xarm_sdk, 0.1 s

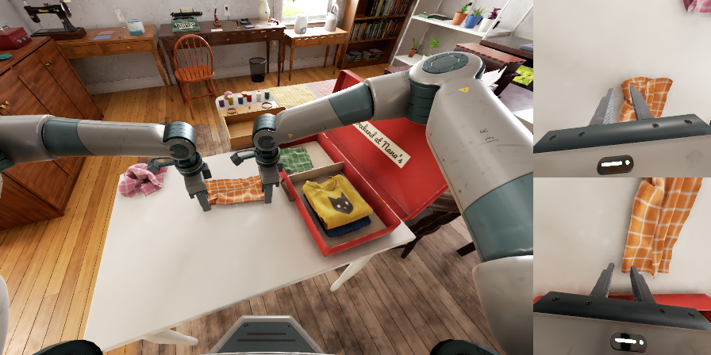R 548 1 36, 2 0 -100, 98 18 2, 38. L 516 204 35, 3 1 -100, 93 37 3, 37. Base. Head 0 48. Camera 135 1 586, 67 0 -75, 0 -100 0
right.set_servo_cartesian([547.7, 0.7, 35.5, 178.8, -0.1, 100.5])
right.set_gripper_position(255)
left.set_servo_cartesian([516.0, 204.4, 35.3, 178.5, 0.2, 112.0])
left.set_gripper_position(245)
base.move(0.0, 0.0, 0.0)
head.move(0.0, 48.0)

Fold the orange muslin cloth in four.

right.set_servo_cartesian([547.6, 0.4, 18.6, 178.3, 0.2, 100.9])
left.set_servo_cartesian([515.9, 205.1, 18.3, 178.6, 0.2, 113.5])
base.move(-0.1, 0.0, 0.0)
